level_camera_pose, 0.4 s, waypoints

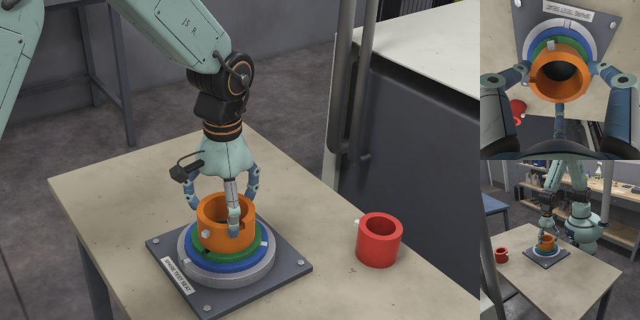R -26 573 721, 1 100 1, -22 -1 97, 92, tips 0 -56 147, 46 27 147, -46 26 146. Camera 1539, 0 55 83, 100 0 0
R493643430501600501478499597092t500500500i500500500m500500500

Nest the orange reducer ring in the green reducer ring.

R493646430501600501478499597077t500531495i458476485m541477486
